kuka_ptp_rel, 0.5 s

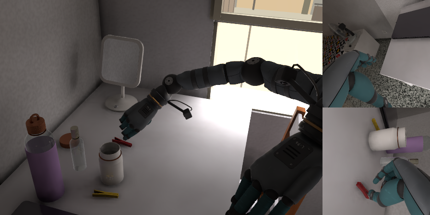R joints 28 84 -49 49 148 -37 -116, 415 -648 784, 34 -48 -81, 82 57 0, 7, tips 15 32 124, 16 63 125, 6 44 73, -10 40 66, -21 39 59. L joints 120 12 -84 93 -97 94 -100, 439 -44 1053, 0 0 -100, -100 0 0, 96, tips 15 12 123, 21 -106 124, 4 -106 125, -13 -107 122, -28 -104 102. Torso joints 622. Camera 738 192 1452, -40 -75 -53, -89 46 1

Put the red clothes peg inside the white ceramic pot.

R: PTP_REL {A1 -0.80, A2 -6.88, A3 2.02, A4 -8.13, A5 0.70, A6 -1.36, A7 -6.14}
R: GRIP(10.7)
R: SET_thumb({thumb_x 0.0, thumb_y -2.1, thumb_z -0.2})
R: SET_index({index_x -0.9, index_y 0.4, index_z -0.2})
R: SET_middle({middle_x 0.1, middle_y 0.0, middle_z 1.5})
R: SET_little({little_x -1.0, little_y 0.0, little_z 0.5})
L: PTP_REL {A1 0.00, A2 -0.07, A3 -0.02, A4 -0.07, A5 -0.01, A6 -0.01, A7 -0.01}
